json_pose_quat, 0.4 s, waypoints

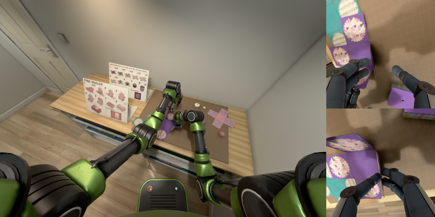R 516 -95 90, 11 14 -98, -56 -81 -17, 0, tips 0 -6 145, 12 7 147, -12 8 146. L 647 -90 120, -17 11 -98, 69 -70 -20, 45, tips 0 32 146, 12 -31 147, -12 -31 146. Base. Head 0 52. Camera 110 -1 807, 62 0 -79, 0 -100 0
{"right": {"position": [0.516, -0.095, 0.090], "rotation": [0.082, -0.951, 0.297, -0.030], "gripper": 0.000, "thumb": [0.000, -0.006, 0.145], "index": [0.012, 0.007, 0.147], "middle": [-0.012, 0.008, 0.146]}, "left": {"position": [0.647, -0.090, 0.120], "rotation": [0.085, -0.919, -0.380, 0.060], "gripper": 0.045, "thumb": [0.000, 0.032, 0.146], "index": [0.012, -0.031, 0.147], "middle": [-0.012, -0.031, 0.146]}, "base": [0.000, 0.000, 0.000], "head": [-0.002, 0.902]}

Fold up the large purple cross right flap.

{"right": {"position": [0.512, -0.091, 0.130], "rotation": [0.088, -0.941, 0.327, -0.017], "thumb": [0.000, 0.003, 0.141], "index": [0.012, -0.003, 0.143], "middle": [-0.012, -0.003, 0.141]}, "left": {"position": [0.571, -0.001, 0.135], "rotation": [-0.001, -0.924, -0.381, 0.020]}}
